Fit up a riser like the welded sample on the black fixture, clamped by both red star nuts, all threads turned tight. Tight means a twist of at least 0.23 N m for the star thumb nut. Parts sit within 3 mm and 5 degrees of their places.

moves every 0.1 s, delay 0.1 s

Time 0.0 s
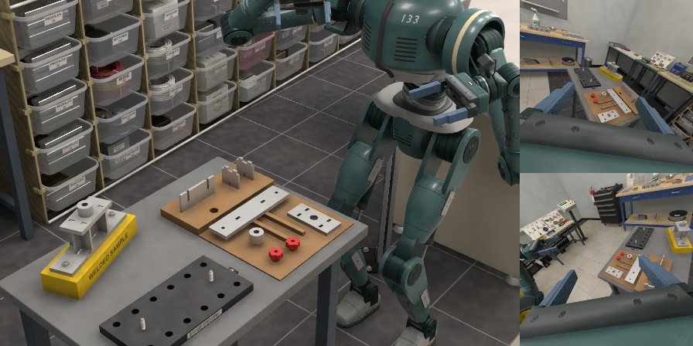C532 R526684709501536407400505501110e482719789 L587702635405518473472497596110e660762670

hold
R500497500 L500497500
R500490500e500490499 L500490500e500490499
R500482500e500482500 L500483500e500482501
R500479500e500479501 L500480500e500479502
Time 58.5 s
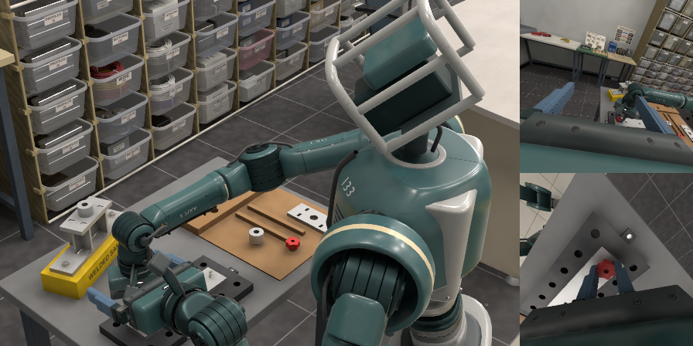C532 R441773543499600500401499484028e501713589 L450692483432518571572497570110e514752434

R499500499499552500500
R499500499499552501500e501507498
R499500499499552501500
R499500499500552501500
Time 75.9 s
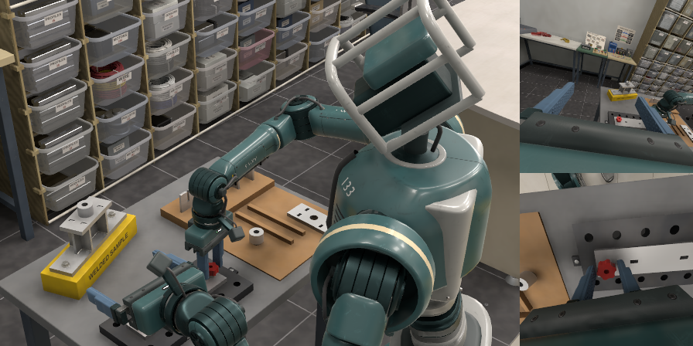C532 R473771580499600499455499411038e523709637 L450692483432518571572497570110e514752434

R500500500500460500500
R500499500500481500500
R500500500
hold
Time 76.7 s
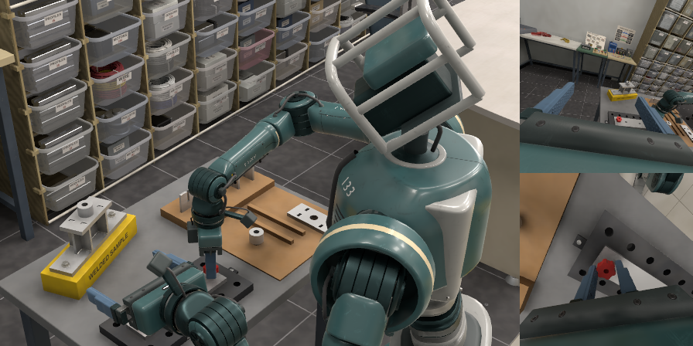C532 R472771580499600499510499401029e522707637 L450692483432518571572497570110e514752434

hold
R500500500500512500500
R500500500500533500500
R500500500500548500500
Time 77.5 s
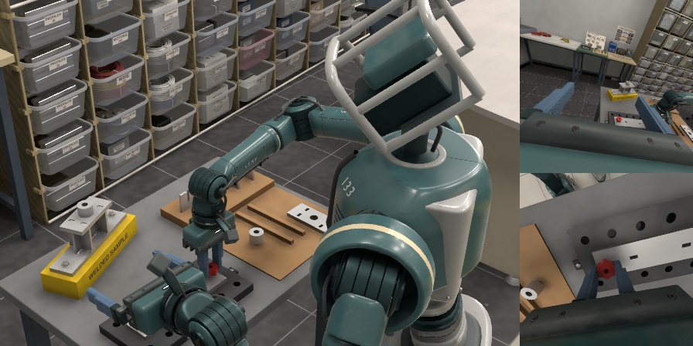C532 R472771580499600499426498433028e523711637 L450692483432518571572497570110e514752434

R500500499499552500500
R500500499499553500500
R500500499499553500500
R500500499499552500500
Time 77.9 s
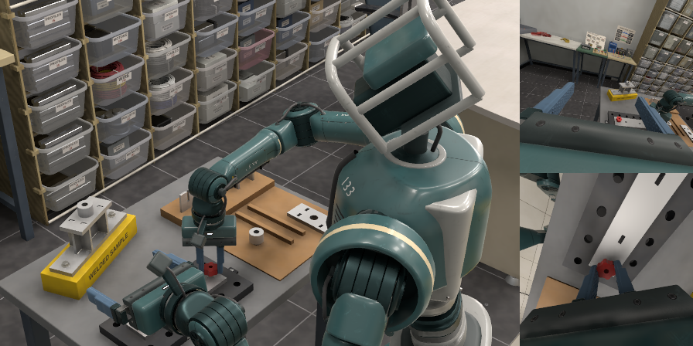C532 R473771581499600499400499507028e524714636 L450692483432518571572497569110e514752434

R500500499499552500500
R500500499499552500500
R500500499499552500500
R500500499499552500500
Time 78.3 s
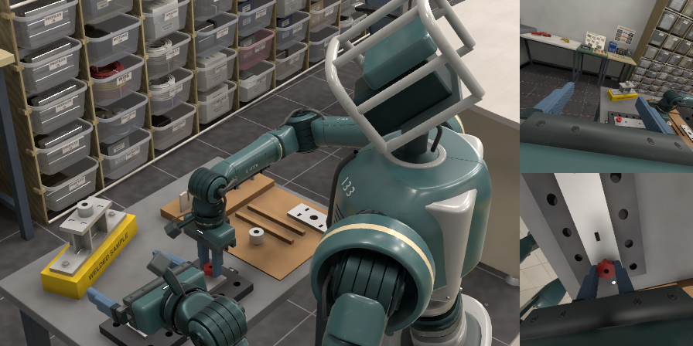C532 R473771581499600500436500576028e525717636 L450692483432518571572497570110e514752434

R500500499499552500500
R500500499499553500500
R500500499499553500500
R500500499499552500500
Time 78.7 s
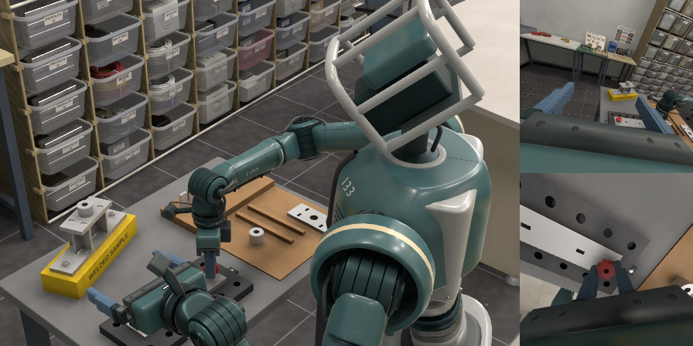C532 R473772581499600500511501599028e526722634 L450692483432518571572497570110e514752434

R500500499499552500500
R500500499499552500500
R500500499499552500500
R500500499500552500500
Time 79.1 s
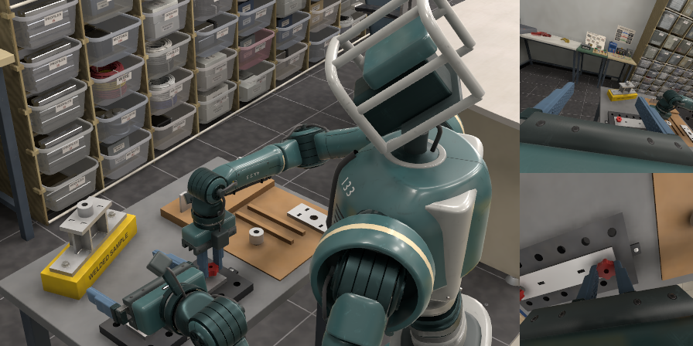C532 R473772581499600500579501562028e527726632 L450692483432518571572497570110e514752434

R500500499500552501500
R500500499499552501500
R500500499499552500500
R500500499500541500500
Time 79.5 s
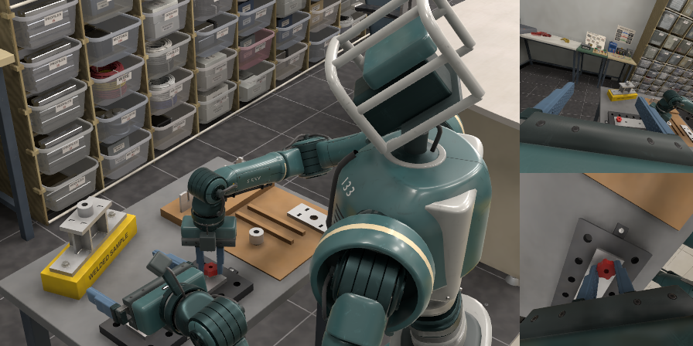C532 R472772581499600499599501486028e528731630 L450692483432518571572497570110e514752434

R500500499500519500500
hold
hold
R500500499500500500511
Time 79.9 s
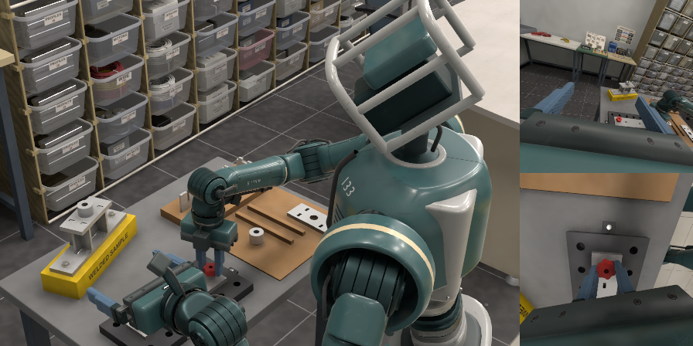C532 R472772581499600500592501460028e529734628 L450692483432518571572497570110e514752434

hold
hold
hold
R500500500500496500500
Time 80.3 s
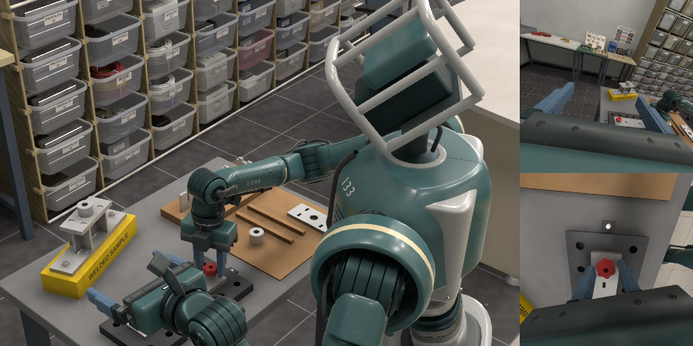C532 R472772580499600499592501460039e529734628 L450692482432518571572497570110e514752434

R500500500500477500500
R500500500500458500500
R500500500500449500500
R500500501500448500500
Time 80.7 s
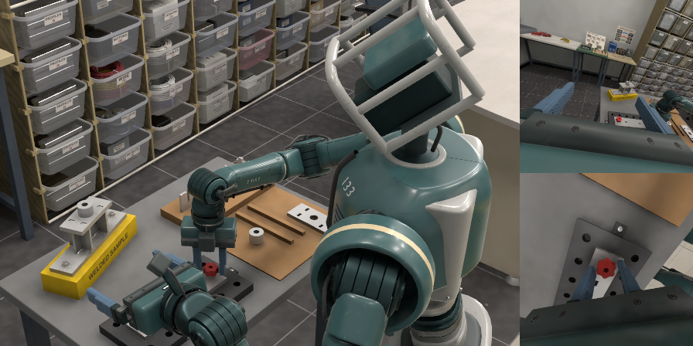C532 R472772580499600500600501503039e528731629 L450692483432518571572497570110e514752434

R500500501500448500500
R500500500500448500500
R500500500500447500500
R500500500499447500500
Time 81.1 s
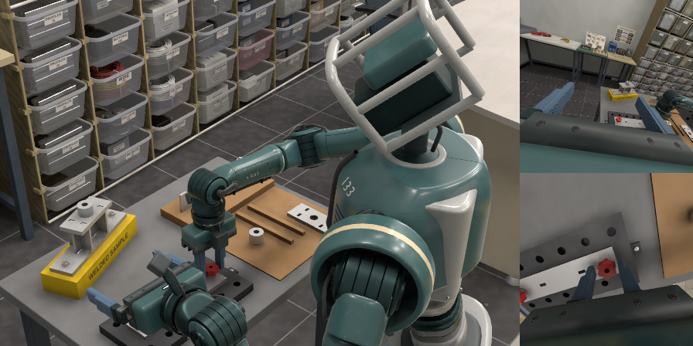C532 R472772580499600500567501574039e527726632 L450692483432518571572497570110e514752434

R500500500500448500500
R500500500500448500500
R500500500500448500500
R500500500500448500500
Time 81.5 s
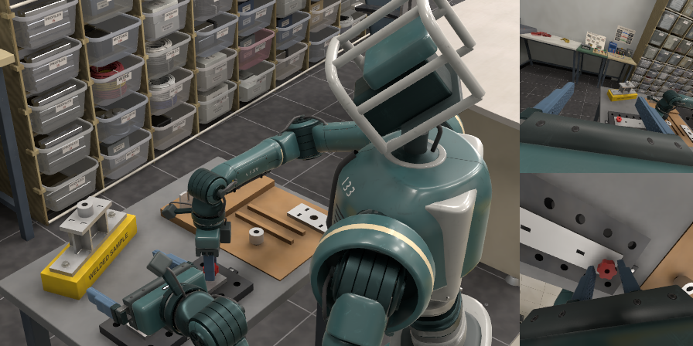C532 R472772580499600499493501600039e526721634 L450692483432518571572497570110e514752434

R500500500500448500500
R500500500500448500500
R500500501500447500500
R500500501500447500500
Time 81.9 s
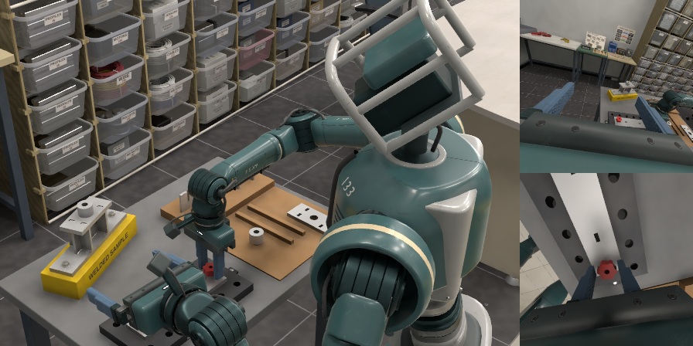C532 R472772580499600500423499564039e524717635 L450692483432518571572497570110e514752434

R500500500500448500500
R500500500500448500500
R500499500500448500500
R500500500500448500500
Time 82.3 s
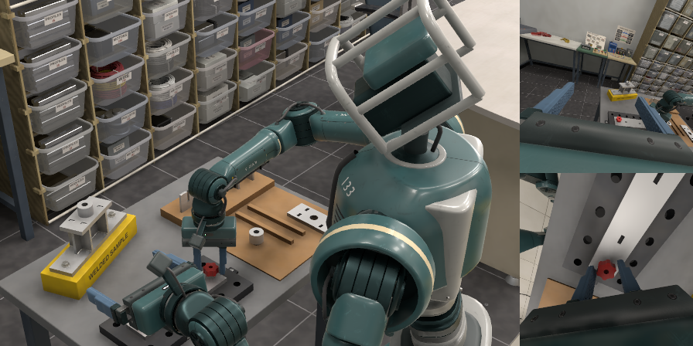C532 R472772580499600500401499489039e523713636 L450692483432518571572497570110e514752434

R500500500500447500500
R500500500500447500500
R500500500500448500500
R500500500500448500500
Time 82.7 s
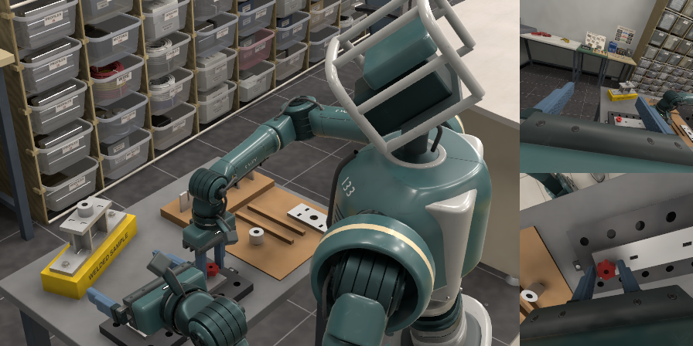C532 R473772580499600499439498421039e523710637 L450692483432518571572497570110e514752434

R500500500500448500500
R500500500500451500500
R500500501501470500500
R500500500501490500500
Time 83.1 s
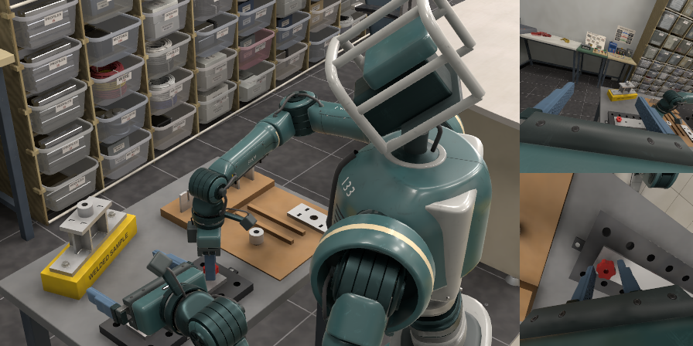C532 R473772580499600499508499400039e522707637 L450692483432518571572497570110e514752434

hold
hold
R500500500500500500461
hold
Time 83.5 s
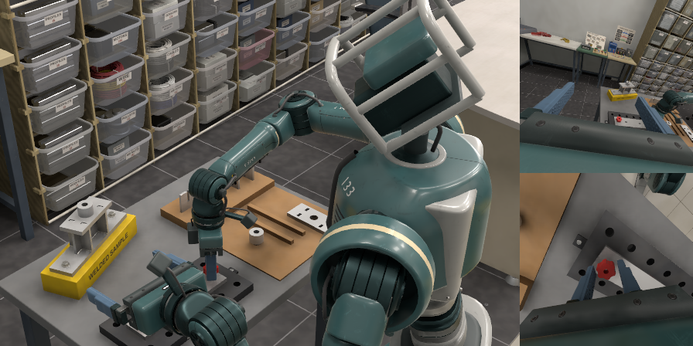C532 R473772580499600500512500401039e522707637 L450692483432518571572497570110e514752434

hold
R500500500
R500500500499504500500
R500500500499523500500
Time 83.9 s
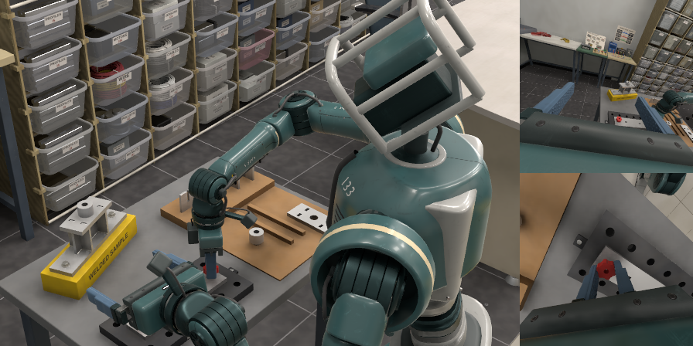C532 R472772580499600500511500401028e522707637 L450692483432518571572497570110e514752434

R500500500500542500500
R500500500500550500500
R500500500499552500500
R500500500499553500500
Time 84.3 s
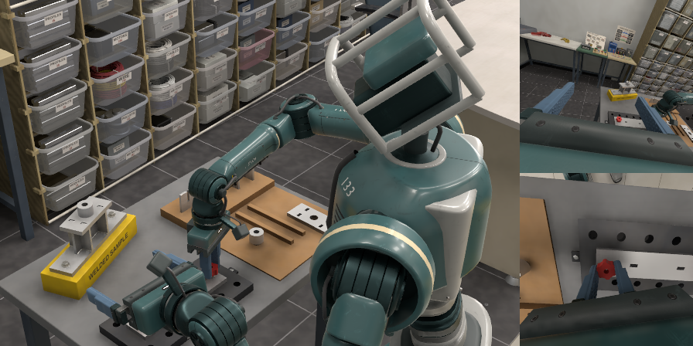C532 R472772580499600500451499413028e522709637 L450692483432518571572497570110e514752434

R500500500499553500500
R500500500499552500500
R500500499499552500500
R500500499500553500500
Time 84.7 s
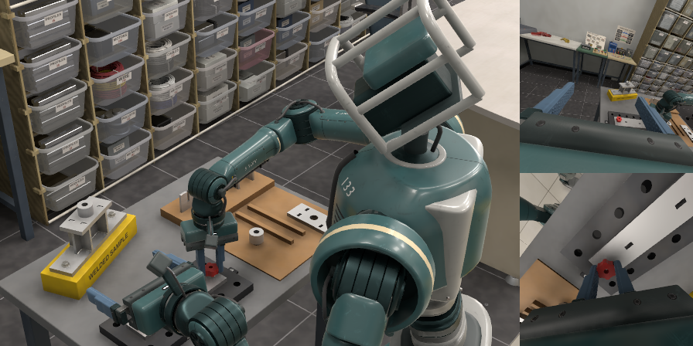C532 R472772580499600499403499475028e523712637 L450692483432518571572497570110e514752434

R500500499500553500500
R500500499499552500500
R500500499499552500500
R500500499500552500500
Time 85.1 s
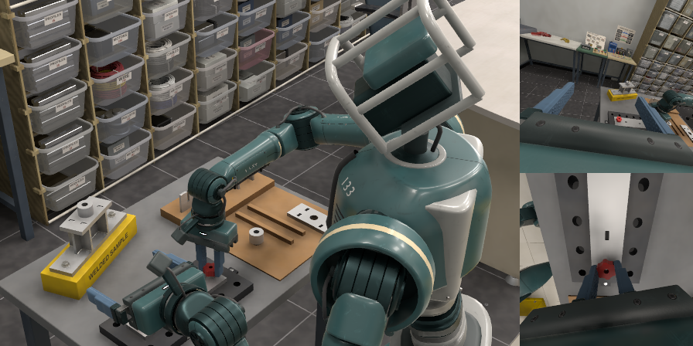C532 R473772581499600499415500553028e524716636 L450692483432518571572497569110e514752434

R500500499500552500500
R500500499500552501500
R500500499500552500500
R500500499500553500500
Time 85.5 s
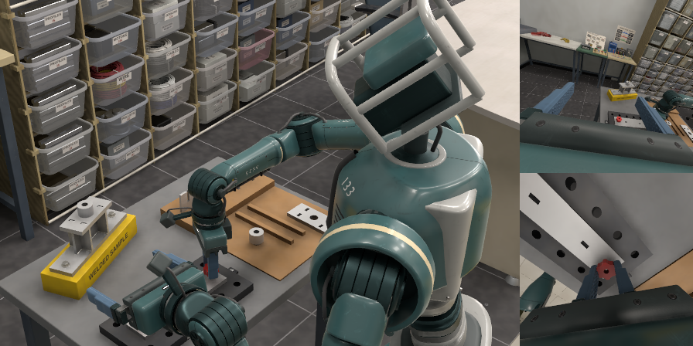C532 R472772581499600499479500598028e525720635 L450692483432518571572497570110e514752434

R500500499500553500500
R500500499500552500500
R500500499500552500500
R500500499500552500500
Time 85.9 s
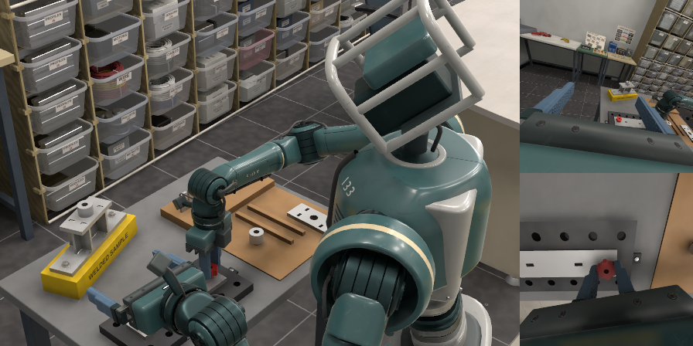C532 R472772581499600499556501583028e526724633 L450692483432518571572497570110e514752434

R500500499500552500500
R500500499500552500500
R500500499500552500500
R500500498500553500500
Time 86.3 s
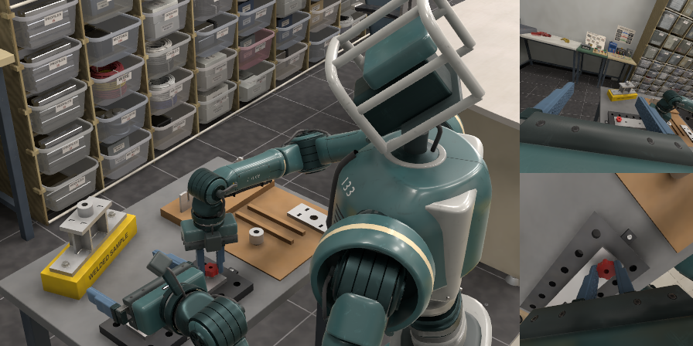C532 R472772581499600499599501517028e528729631 L450692483432518571572497570110e514752434

R500500498500549500500
R500500498500530500500
hold
hold
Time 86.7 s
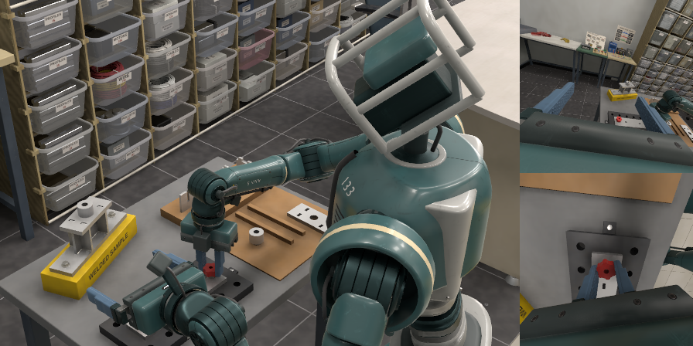C532 R472772581499600500592501461028e529733629 L450692483432518571572497570110e514752434

hold
R500500498500499500511
hold
hold
R500500501500500500500
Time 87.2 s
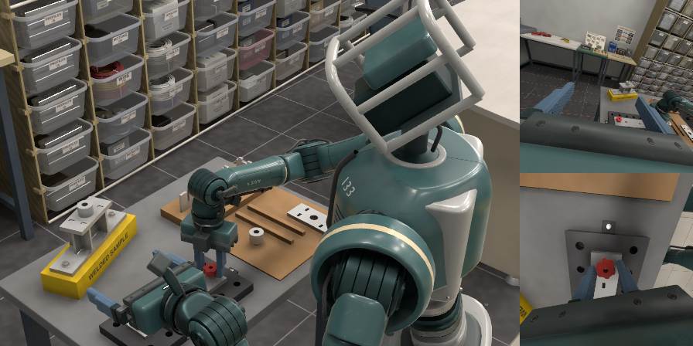C532 R473772580499600499592501461039e529733628 L450692482432518571572497570110e514752434

R500500501500488500500
R500500500500467500500
R500500500500452500500
R500500501500448500500
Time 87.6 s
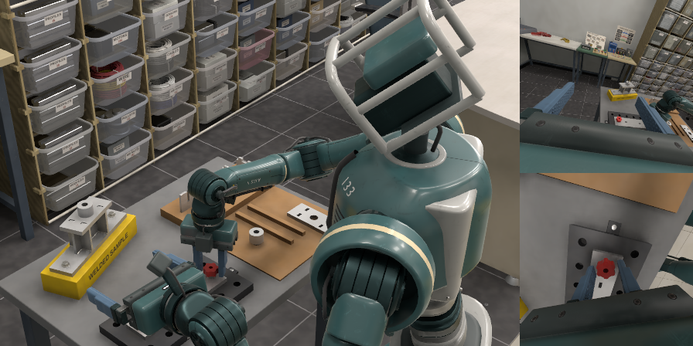C532 R472772580499600499599501484039e528732629 L450692483432518571572497570110e514752434

R500500501500448500500
R500500500500448500500
R500500500500447500500
R500500500500447500500
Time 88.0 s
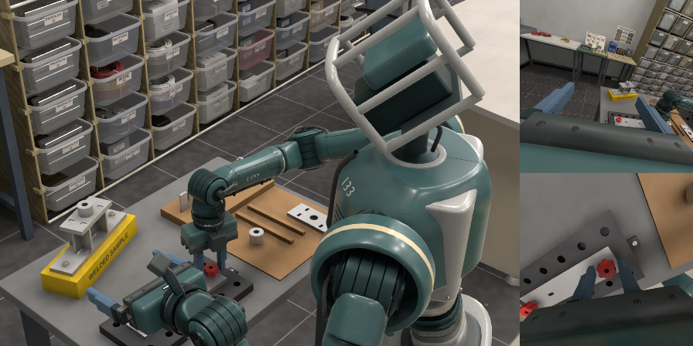C532 R472772580499600500580501559039e527726632 L450692483432518571572497570110e514752434

R500500501500448500500
R500500500500448500500
R500500500500448500500
R500500500500448500500
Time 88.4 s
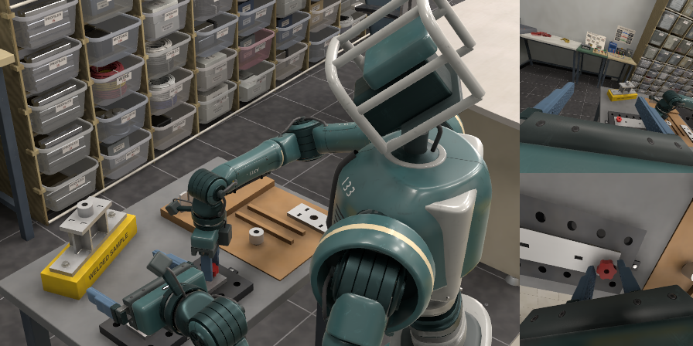C532 R472772580499600500513500599039e526722634 L450692483432518571572497570110e514752434

R500500500500448500500
R500499500500448500500
R500500500500447500500
R500500500500447500500
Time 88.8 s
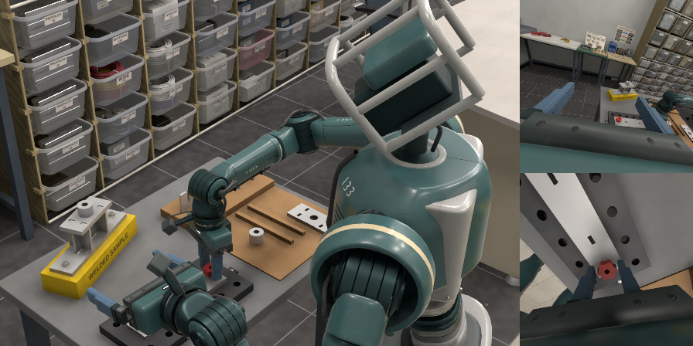C532 R473772580499600500437500578039e525717635 L450692483432518571572497570110e514752434

R500500501500448500500
R500500501500448500500
R500500500500448500500
R500500500500448500500
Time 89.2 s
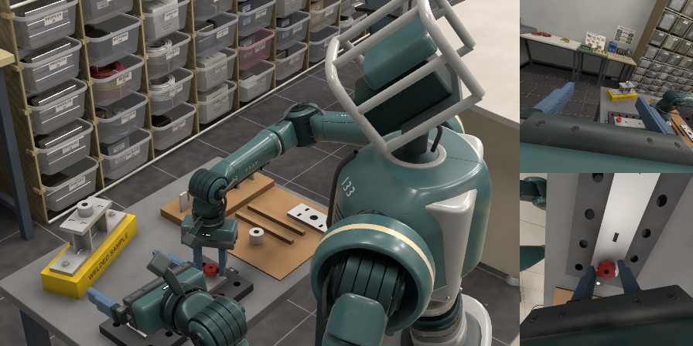C532 R473772580498600499400499509039e524714636 L450692483432518571572497570110e514752434

R500500500500448500500
R500499500500447500500
R500500500500447500500
R500500500500448500500
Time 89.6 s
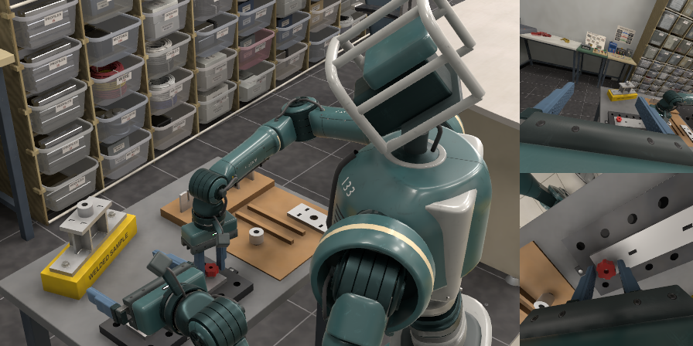C532 R473772580498600499425498434039e523710637 L450692483432518571572497570110e514752434

R500500500501448500500
R500500500501448500500
R500500500500460500500
R500500500500481500500
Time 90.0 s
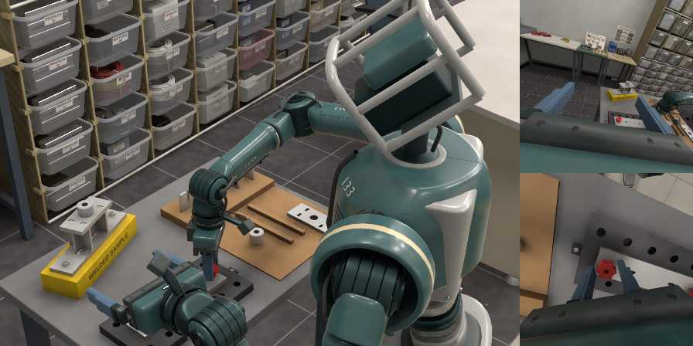C532 R473772580498600499495499400039e522707637 L450692483432518571572497570110e514752434

R500500500500495500500
hold
hold
R500500500500500500461
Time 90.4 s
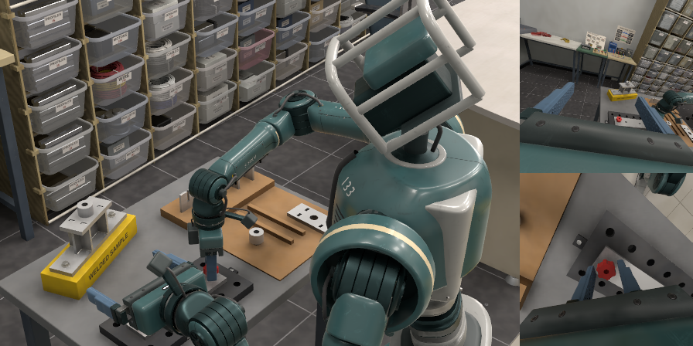C532 R473772580499600499513499401039e522707637 L450692483432518571572497570110e514752434

hold
hold
hold
R500500500500513500500
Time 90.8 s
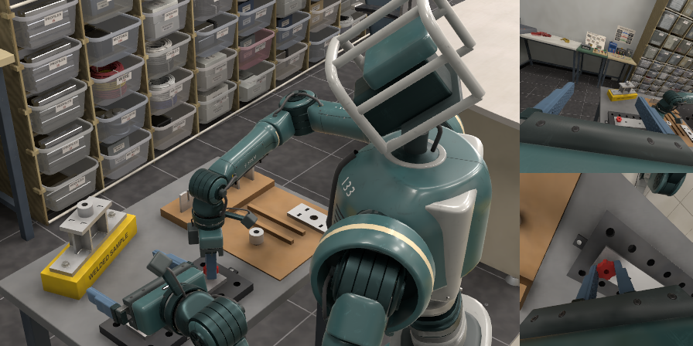C532 R473772580499600499513499401028e522707637 L450692483432518571572497570110e514752434

R500500500500534500500
R500500500500548500500
R500500500500552500500
R500500500499552500500
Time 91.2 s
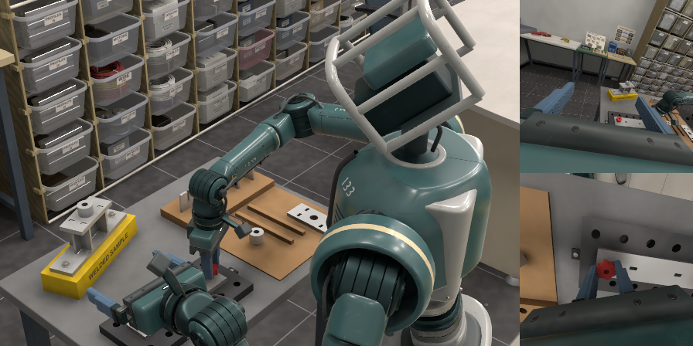C532 R473772580499600499460499409028e522709637 L450692483432518571572497570110e514752434

R500500500499552500500
R500500500499552500500
R500500500499553500500
R500500500499553500500
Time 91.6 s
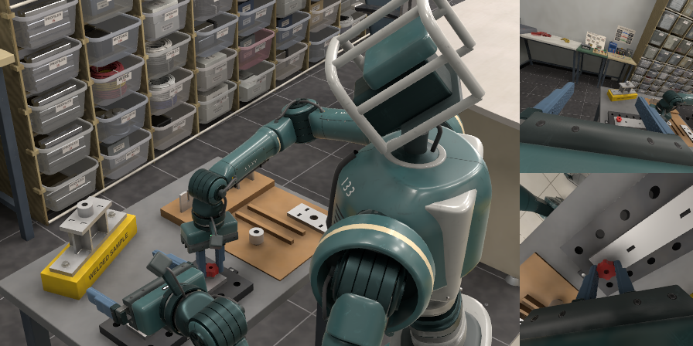C532 R473772580499600499406499465028e523712637 L450692483432518571572497570110e514752434

R500500500500552500500
R500500500500552500500
R500500500500553500500
R500500500500553500500
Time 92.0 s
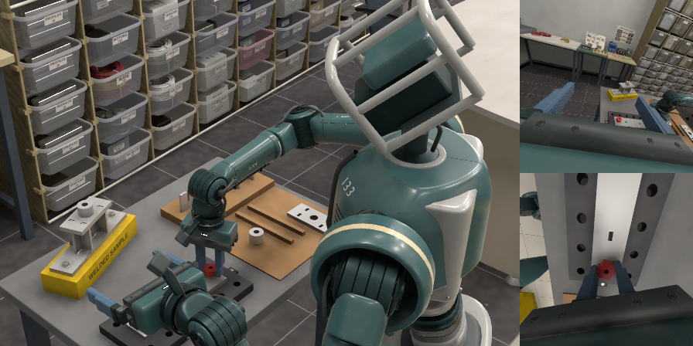C532 R472772580499600499410499544028e524715636 L450692483432518571572497570110e514752434

R500500500500552500500
R500500499500552500500
R500500499500553500500
R500500499499553500500
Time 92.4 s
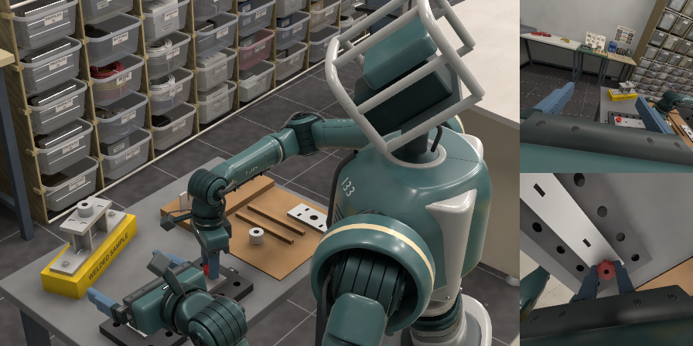C532 R472772581499600500470500595028e525719635 L450692483432518571572497569110e514752434

R501500499499552500500
R501500499500552500500
R500500499500552500500
R500500499499552500500
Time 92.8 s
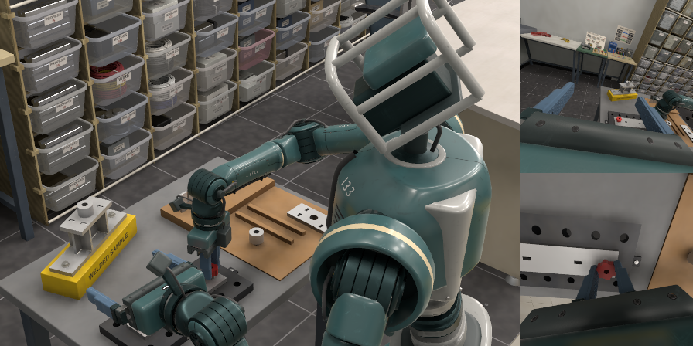C532 R472772581499600500548501588028e526723634 L450692483432518571572497570110e514752434

R500500499499552500500
R500500498500553500500
R500500498500553500500
R500500498499552501500
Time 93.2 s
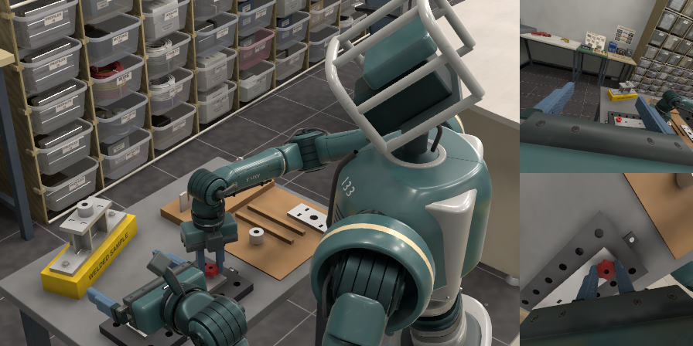C532 R472772581499600500597501526028e528728631 L450692483432518571572497569110e514752434

R500500498499552501500
R500500498500540500500
R500500498500519500500
hold
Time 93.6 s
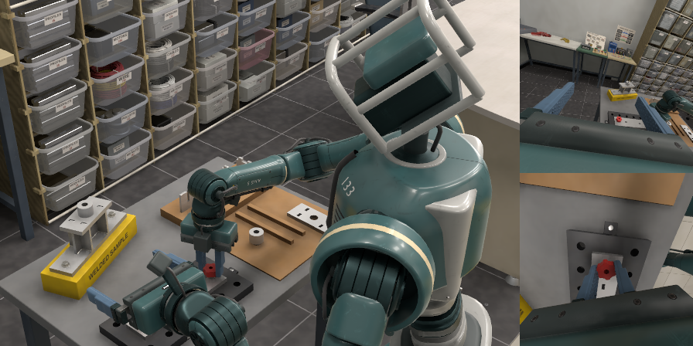C532 R473772581499600500592501462028e529733629 L450692483432518571572497570110e514752434

hold
R500500498499499501510
hold
R500500498500499500500
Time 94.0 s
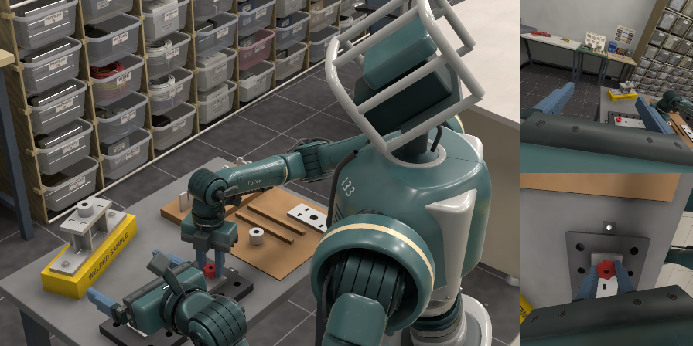C532 R473772580499600499592501460034e529733629 L450692483432518571572497570110e514752434

hold
R500500500500496500500
R500500501500478500500
R500500501500458500500
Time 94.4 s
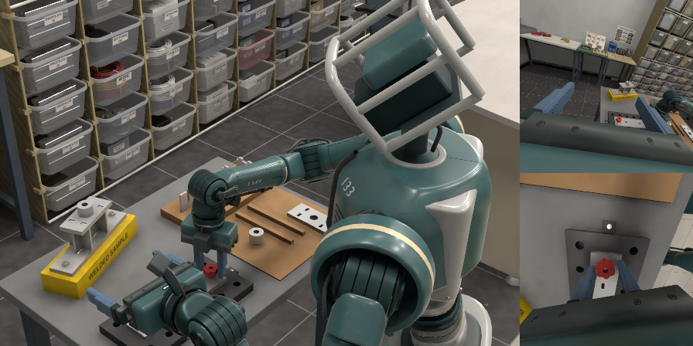C532 R473772580499600499595501467038e529733629 L450692483432518571572497570110e514752434

R500500500500449500500
R500500500500448500500
R500500501500448500500
R500500500500448500500
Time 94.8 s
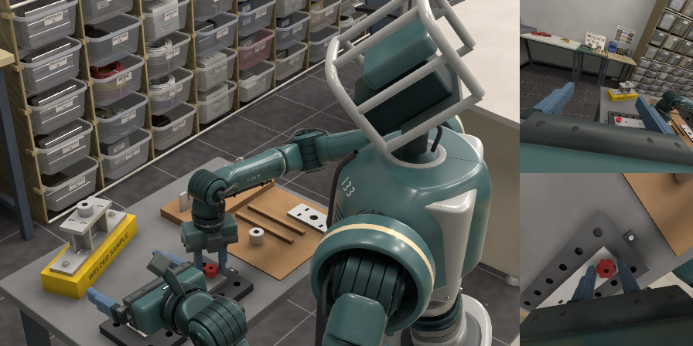C532 R473772580499600499591501542038e528728631 L450692483432518571572497570110e514752434

R500500500500448500500
R500500500500447500500
R500500501500447500500
R500499501500448500500
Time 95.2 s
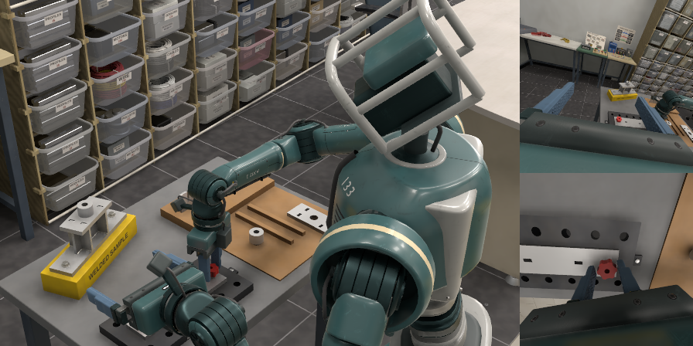C532 R473772580499600499532501595038e526723634 L450692483432518571572497570110e514752434

R500500500500448500500
R500500500500448500500
R500500500500448500500
R500500500500448500500
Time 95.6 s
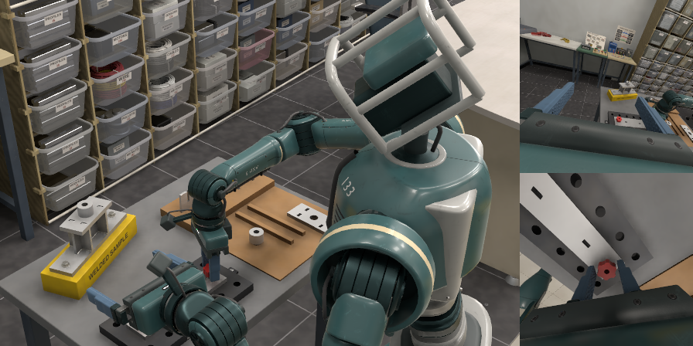C532 R472772580499600500454500589038e525719635 L450692483432518571572497570110e514752434

R500500500499447500500
R500500500500447500500
R500499500500448500500
R500500500500448500500
